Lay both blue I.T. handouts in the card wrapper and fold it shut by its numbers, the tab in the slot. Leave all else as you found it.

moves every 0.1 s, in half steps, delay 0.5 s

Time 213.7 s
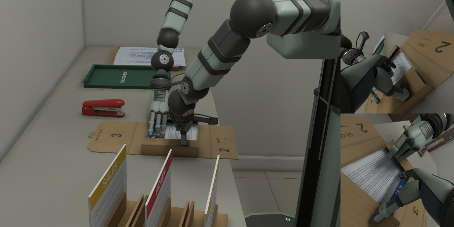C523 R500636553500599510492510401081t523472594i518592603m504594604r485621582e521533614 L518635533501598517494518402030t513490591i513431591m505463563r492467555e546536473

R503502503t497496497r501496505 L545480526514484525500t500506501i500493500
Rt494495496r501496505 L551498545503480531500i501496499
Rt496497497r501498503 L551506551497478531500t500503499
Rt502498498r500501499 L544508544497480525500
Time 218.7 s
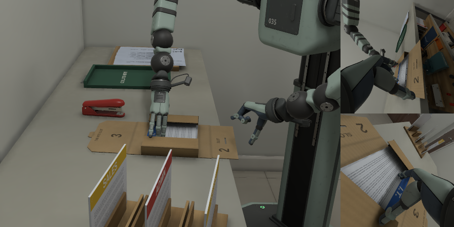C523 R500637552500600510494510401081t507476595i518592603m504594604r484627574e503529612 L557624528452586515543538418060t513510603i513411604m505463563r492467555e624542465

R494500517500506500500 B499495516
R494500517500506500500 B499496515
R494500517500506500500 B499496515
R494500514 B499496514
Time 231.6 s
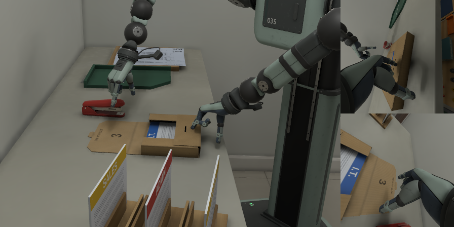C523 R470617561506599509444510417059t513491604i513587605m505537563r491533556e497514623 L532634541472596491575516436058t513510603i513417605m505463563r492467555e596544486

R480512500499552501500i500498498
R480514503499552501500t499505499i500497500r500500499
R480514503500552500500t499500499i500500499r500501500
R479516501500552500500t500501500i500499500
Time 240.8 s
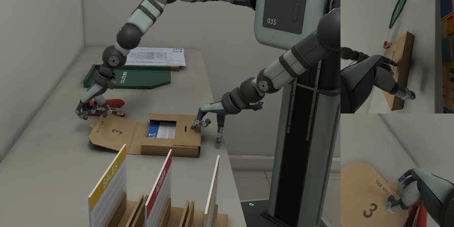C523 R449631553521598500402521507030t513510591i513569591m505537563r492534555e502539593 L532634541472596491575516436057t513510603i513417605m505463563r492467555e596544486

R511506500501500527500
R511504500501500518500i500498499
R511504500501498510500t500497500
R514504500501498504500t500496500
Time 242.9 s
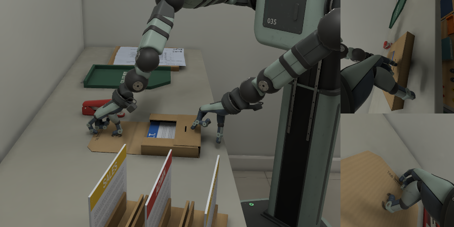C523 R457644552502600501400502507027t513514591i513568590m505537560r492534554e504544589 L532634541472596491575516436057t513510603i513417605m505463563r492467555e596544486

R479462578499500493500i500499500
R483474565500500494500
R490484541501500496500
hold
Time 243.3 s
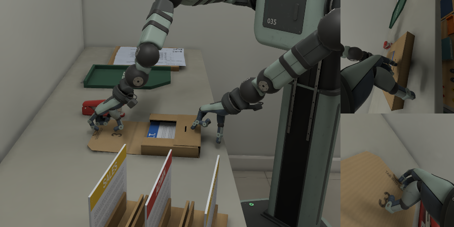C523 R457639554503600501400503507030t513510591i513569592m505537562r492534555e502539592 L532634541472596492575516436058t513510603i513417605m505463563r492467555e596544486

hold
hold
hold
hold
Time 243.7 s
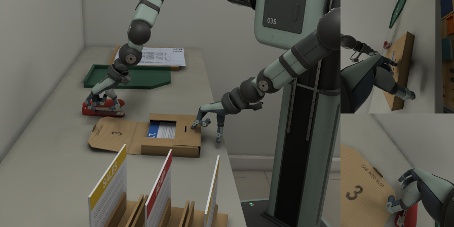C523 R453629568508600500401508507030t513510591i513569592m505537562r492534555e497529606 L532634541472596491575516436057t513510603i513417605m505463563r492467555e596544486

R500500500
hold
hold
hold
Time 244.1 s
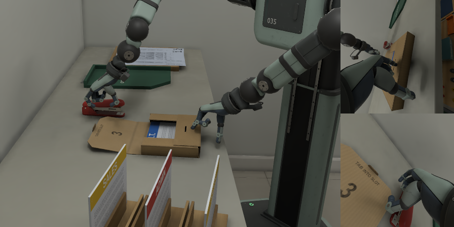C523 R453628570509600501401509507030t513510591i513568592m505537562r492534555e496528608 L532634541472596491575516436057t513510603i513417605m505463563r492467555e596544486

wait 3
Rt501501501i500502500
Rt519510504i500512503m500500510r500499503
Rt538527500i502528503m498517534r499503522
Rt543544488i504542494m498559540r497533544
Rt527555475i508535489m499586514r494577530
Rt499553470i507520489m501570492r495580504
Rt486536479i506509493r497552485 Li501507501
Rt487517490i503503497r500515491
Rt493505499i500490507m500496502r500503498
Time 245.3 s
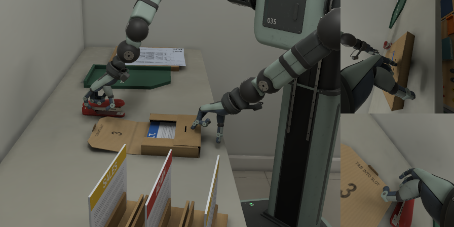C523 R453628570509600501401509507028t542526594i513589596m504543587r491533570e496528608 L532634541472596491575516436057t513510603i513417605m505463563r492467555e596544486

Rt501498502i498469512m500477510r501488507 Li502508502
Rt501497503i498461507m500459507r502469509
Rt502497502i498464497m500456498r502458503 Li502509502
Rt504497501i499479495m500473494r502466496
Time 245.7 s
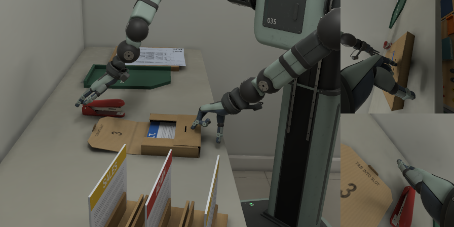C523 R453628570509600501401509507025t553584563i522619583m504624591r486616588e496528608 L532634541472596491575516436057t513510603i513417605m505463563r492467555e596544486

Rm500489496r501481492
Rt503497502i500496498m500496498
Rt501498502r500497498
R500502500
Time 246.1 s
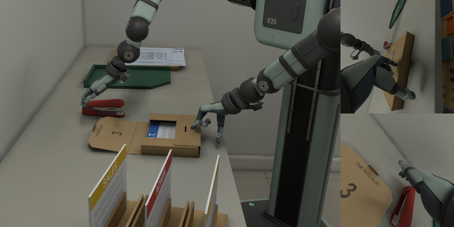C523 R453628570509600501401509507000t551584565i520583594m504591600r488593596e496528608 L532634541472596491575516436058t513510603i513417605m505463563r492467555e596544486

R500532500
R500572500
R504574501
R510550501
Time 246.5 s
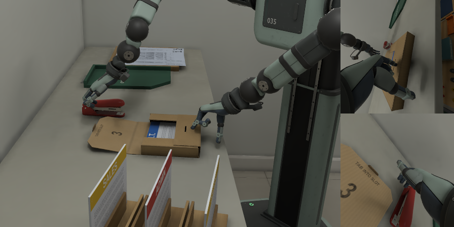C523 R453628570509600501401509507000t554581566i519568589m504572594r489566589e496528608 L532634541472596491575516436057t513510603i513417605m505463563r492467555e596544486

R521524499
R533508499
R535486499
R530466499
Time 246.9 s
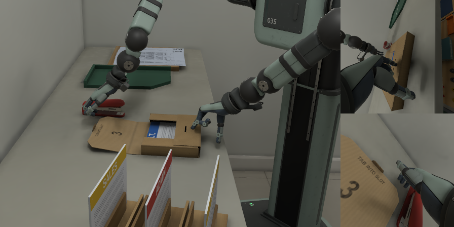C523 R453638570509600501401509507000t554580567i519567588m504571594r489566589e496533605 L532634541472596491575516436057t513510603i513417605m505463563r492467555e596544486

R528442497
R537422497
R554412497500490500500
R568414497500476503500e510430527
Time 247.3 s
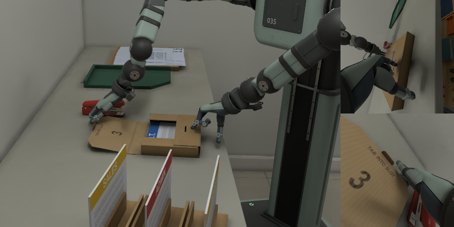C523 R458643570509600501401509507000t554580567i519567588m504571594r489566589e496538604 L532634541472596491575516436057t513510603i513417605m505463563r492467555e596544486

R579424497501470504500e513438524
R585438497501470504500
R589456496500470503500
R593470494500468503500
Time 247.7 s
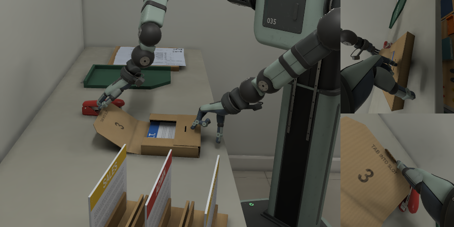C523 R464632569509600500401509507000t554580567i519568588m504571594r489566589e497527606 L532634541472596491575516436057t513510603i513417605m505463563r492467555e596544486

R595488496500468503500
R596502497500470503500
R596518497499470501500
R589530499499470501500
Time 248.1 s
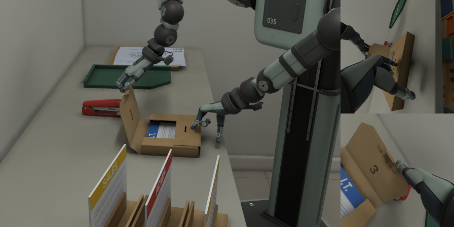C523 R482614568505600502401506485000t554580567i519568588m504571594r489566589e500513611 L532634541472596491575516436057t513510603i513417605m505463563r492467555e596544486

R572540499499470501500i500498500e509542443 Li503508502
R557548500499470501500e499554456 L506510497
R542552500499478501500e503556458 L508510497
R534554500e513556451 L510510499
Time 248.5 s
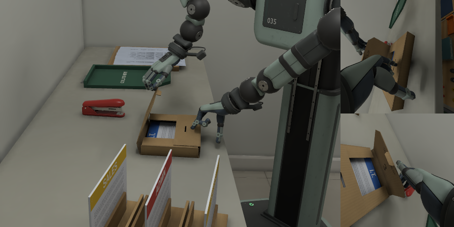C523 R502612568502600502408503462000t554580567i519568588m504571594r489566589e504508606 L532634541472596491575516436057t513510603i513417605m505463563r492467555e596544486

R525544500e516550456 L513510499
R520530500i501500500e511538469 L514510497
R513514501i500501500
hold
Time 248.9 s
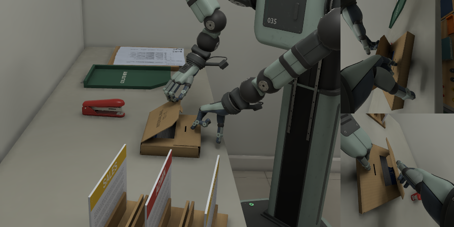C523 R517621568501600501418501443000t554580567i519567588m504571594r489566589e506516593 L532634541472596491575516436058t513510603i513416605m505463563r492467555e596544486

L507508499i502509501
hold
Rm500499500
R501500501 Li501509502
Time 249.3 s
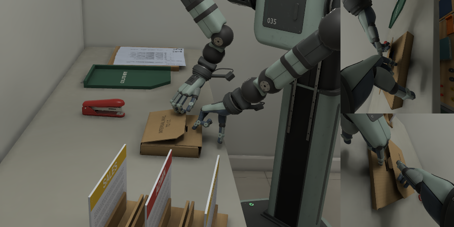C523 R522629567500600501419501441000t554580567i520566588m504571593r489566589e510526584 L533634540472596491575516436058t513510603i513416605m505463563r492467555e597544486

Li501510502
L501510499
L497510500
L499512499
L500512497
hold
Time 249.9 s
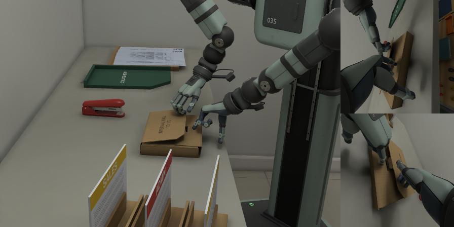C523 R522630567500600501419501441000t554580567i519567588m504570593r489566589e510527583 L533634540473596491575515436058t513510603i513415605m505463563r492467555e597544486

hold
hold
L499512496
L499510496
L497508497
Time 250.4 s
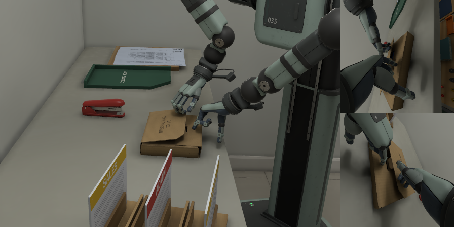C523 R522630567500600501419501441000t554580567i519567588m504570593r489566589e510527583 L533634541472596492575516436057t513510603i513418605m505463563r492467555e596544486

L497508497
Rm500501500
hold
hold
hold
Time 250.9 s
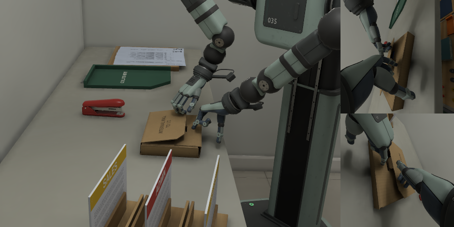C523 R522630567500600501419501441000t554580567i519567588m504570593r489566589e510527583 L532634541472596492575516435057t513510603i514418605m505463563r492467555e596544486

R500504500 L500510497i500507501
R500506500
R501510501 L500510497
R501512501 Li500506501
R501512501
R500512503
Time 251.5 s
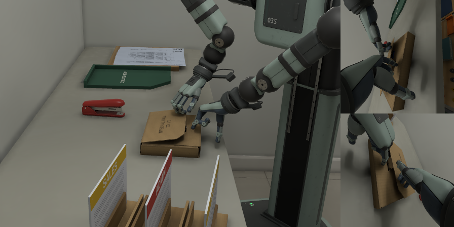C523 R522630567500600501419501441000t554580567i519567588m504571593r489566589e510527583 L532634541472596491575516435057t513510603i514419605m505463563r492467555e595544486

R500510503 Li499507501
Rm500501503
hold
Rm500502504
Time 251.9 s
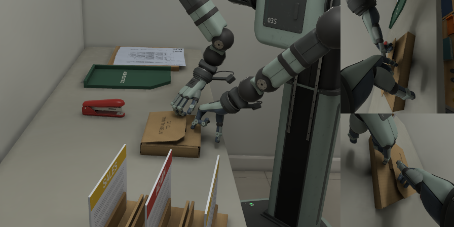C523 R522631567500600501419501441000t554580567i519567588m504571593r489566589e510528583 L531634541472596491575516435056t513510603i514419605m505463563r492467555e595544486

hold
Rm500503505
Rm500504505 Li502506501
R504508504
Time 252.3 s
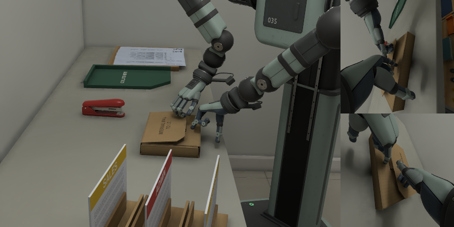C523 R521632567499600501419500441000t554580567i519567588m504569591r489566589e510529583 L532634541472596491575516435056t513510603i512419605m505463563r492467555e595544486

Rm500504505
Rm500504505 Li502506502
Rm500504505
Rm500504505
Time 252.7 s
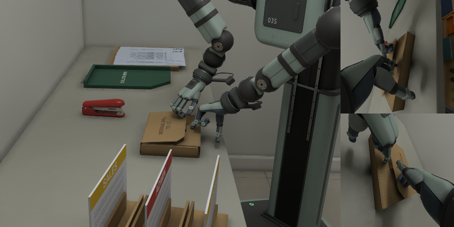C523 R521632567499600501419500441000t554580567i519567588m504569592r489566589e510529583 L531634541472596491575515435056t513510603i512419605m505463563r492467555e595544486

Li502506501
Li502505501
hold
Rm501499501 Li502504500
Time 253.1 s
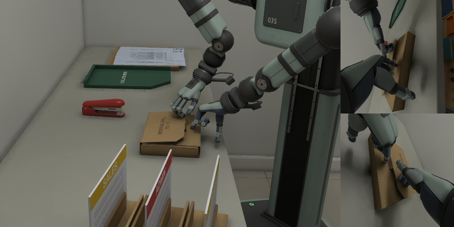C523 R521632567499600501419499441000t554580567i519567588m504571593r489566589e510529583 L531634541472596491575516436056t513510603i512419606m505463563r492467555e595544486

Rm501498500 Li502503500
Rm501497499
Rm501497498 Li501504501
Rm501497499
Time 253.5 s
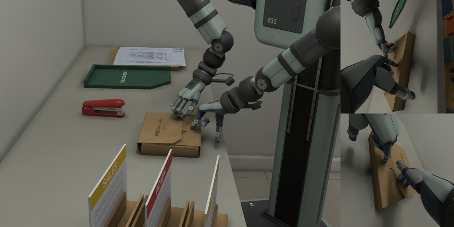C523 R521633567499600501419500441000t554580567i519567588m503575597r489566589e510530582 L531634541472596491575516436056t513510603i513420606m505463563r492467555e595544486

Rm500497499 Li501505501
Rm500498499 Li501506501
R501500501
Rm500499499 Li501507501
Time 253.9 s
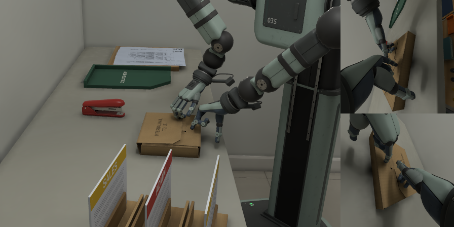C523 R521633567500600501419501441000t554580567i519567588m504573596r489566589e510530583 L531634541472596491575516436057t513510603i513419605m505463563r492467555e595544486

hold
hold
Rm499500500
hold
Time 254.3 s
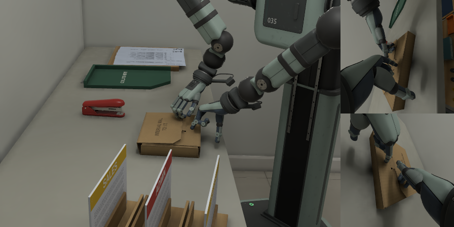C523 R522633567500600501419501441000t554580567i519567588m505570594r489566589e510530583 L531634541472596491575516436057t513510603i513419605m505463563r492467555e595544486

Rm499501500
hold
hold
hold
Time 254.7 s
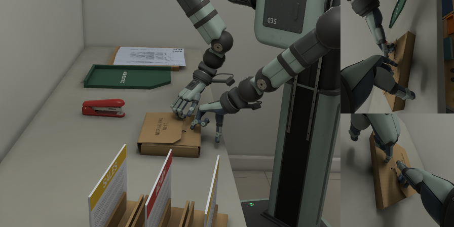C523 R522633567500600501419501441000t554580567i519567588m505570593r489566589e510530583 L531634541472596491575516436056t513510603i513419605m505463563r492467555e595544486

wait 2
Rm501501501
hold
Li502506502
Rm500501501
L503510497
Li502506501
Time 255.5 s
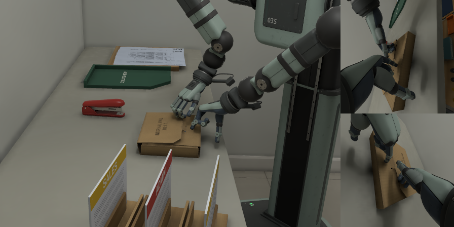C523 R522633567500600501419501441000t554580567i519567588m504570593r489566589e510530583 L531634541472596491575516436056t513510603i513419605m505463563r492467555e595544486

Li502505501
hold
Rm500502500 Li502504501
hold
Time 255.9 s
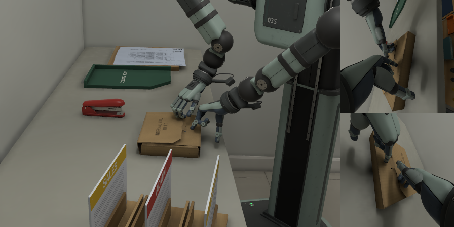C523 R522633567500600501419501441000t554580567i519567588m504570593r489566589e510530583 L531634541472596491575516436056t513510603i513419606m505463563r492467555e595544486

hold
Li501504500
Li501503500
Rm500500501
hold
Li501504501
Li501505501
hold
Li501506501
hold
Rm499500500 Li502507502
hold
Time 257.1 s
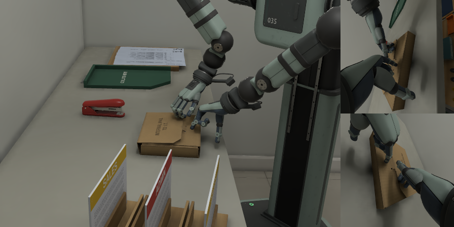C523 R522633567500600501419501441000t554580567i519567588m504571593r489566589e510530583 L531634541472596491575516436057t513510603i513419605m505463563r492467555e595544486

Rm499499500
Li501506501
Rm500499501
hold
R503498503m501500501
R504496501
R507494499
R507494499 Li502505501
R504496501
Rm500500499
R501500501
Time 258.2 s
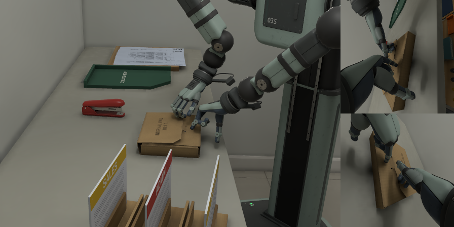C523 R522633568500600501419501441000t554580567i519567588m504571594r489566589e510530583 L531634541472596491575516436056t513510603i513419606m505463563r492467555e595544486

Li501505501
hold
hold
hold
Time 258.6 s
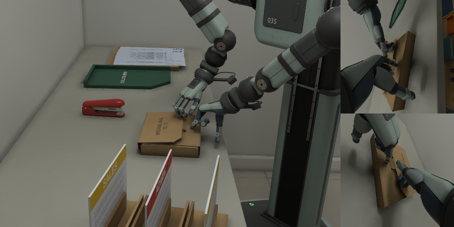C523 R523632567500600501419501441000t554580567i519567588m504571594r489566589e511529581 L531634541472596491575516436056t513510603i513419606m505463563r492467555e595544486

Rm500499500
hold
hold
hold
Rm500500501
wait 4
Rm499501500
hold
hold
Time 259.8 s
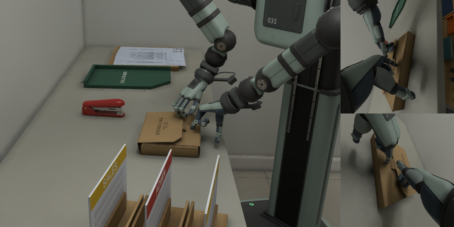C523 R523632567500600501419501441000t554580567i519567588m504570594r489566589e511529581 L531634541472596491575516436056t513510603i513419606m505463563r492467555e595544486

hold
hold
Rm501501500
Li502504501
hold
hold
hold
hold
Rm500499500
hold
hold
hold
hold
hold
Li501504501
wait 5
Rm499500500
hold
hold
hold
Li502503500
Rm501500500
hold
Li501504501
Li501505501
Li501506502
hold
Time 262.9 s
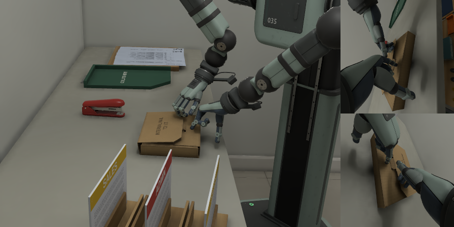C523 R523632567500600501419501441000t554580567i519567588m503571593r489566589e511529581 L531634541472596491575516436057t513510603i513418606m505463563r492467555e595544486

Li502507502
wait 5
Li501505501
hold
hold
R494484503m499500500 Li502504501
R486466503
R473450504500504500500
R463438503500508500500
R456434496501514499500 Li501503500
R452438489501522499500m501500500e490442561
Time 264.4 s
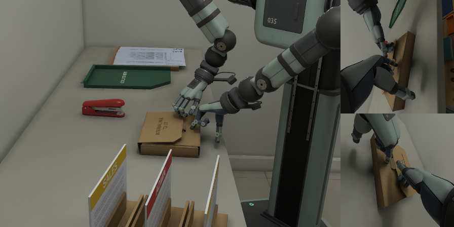C523 R523632567500600501419501441000t554580567i519567588m504571593r489566589e511529581 L531634541472596491575516436057t513510603i513419606m505463563r492467555e595544486

R449444480500528500500
R451450473499532501500
R451452467499534501500 Li502504501
R452454469501532501500 Li502505501
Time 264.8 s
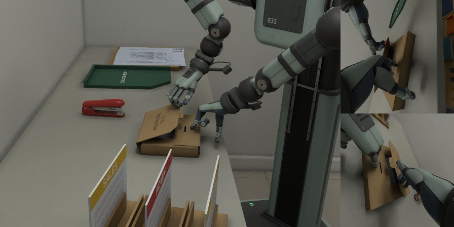C523 R517622567500600501417501444000t554580567i519567588m503570593r489566589e508518590 L531634541472596491575516436057t513510603i513418606m505463563r492467555e595544486

R462462476501526501500
R473474484499518501500 Li502506502
R486486491499510501500 Li502507502
hold
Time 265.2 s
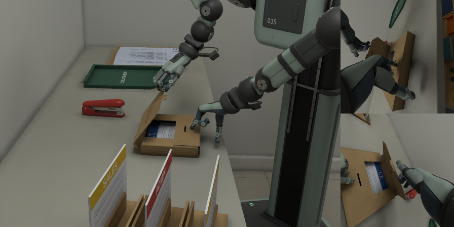C523 R507610563501600501408501461000t554580567i519567588m504570593r489566589e508507599 L531634541472596491575515436057t513510603i513418605m505463563r492467555e595544486

hold
hold
Li501507501
hold
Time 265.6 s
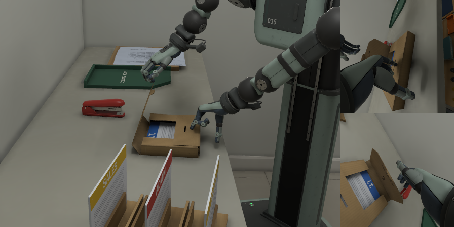C523 R498602557500600501402501480000t554580567i519567588m504570593r489566589e511502599 L531634540472596491575516436057t513510603i513418605m505463563r492467555e595544486

R500502503
hold
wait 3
Rt507490507i499503507m500495499r500498500
Rt509465522i497511514m500485494r500490497
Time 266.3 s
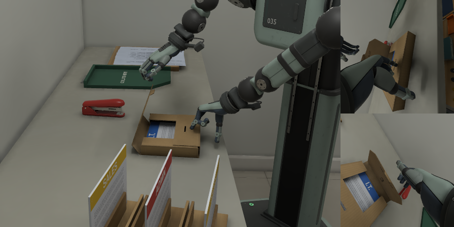C523 R498601557500600501402500481000t554580567i519567588m504570593r489566589e511502599 L531634541472596491575516436056t513510603i513419606m505463563r492467555e595544486

Rt492439534i495518514m500472481r501476487
Rt459425529i495516507m501473473r503472472
Rt453442516r504481474
Rt468468503i498503500r502492484
Rt488485497m500498495r500497493
Rt493494498r500499495
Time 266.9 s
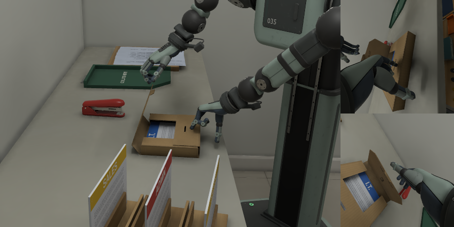C523 R498601557500600501402500481000t561569576i518572597m504564591r489562588e511502599 L531634541472596491575516436056t513510603i513419606m505463563r492467555e595544486

hold
hold
hold
hold
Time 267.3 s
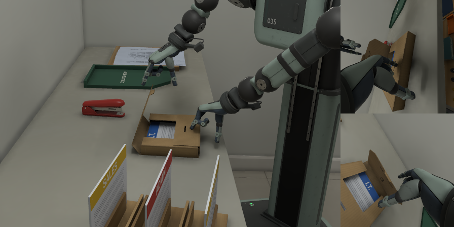C523 R498601557500600501402500481057t519494605i513590604m505537565r492535559e511502599 L531634541472596491575516436056t513510603i513419606m505463563r492467555e595544486

Li502507501
hold
hold
hold
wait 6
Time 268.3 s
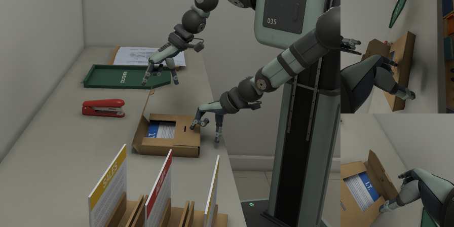C523 R498601557500600501402500481061t513490603i513589604m505537562r492534555e511502599 L531634541472596491575516436056t513510603i513419605m505463563r492467555e595544486

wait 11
R499500501
R487508504499500501500
R476518507500500503500
R463526511500500506500
R455530514499500507500
R453534515499500507500
R455530514499500507500
R459516510
R463502506
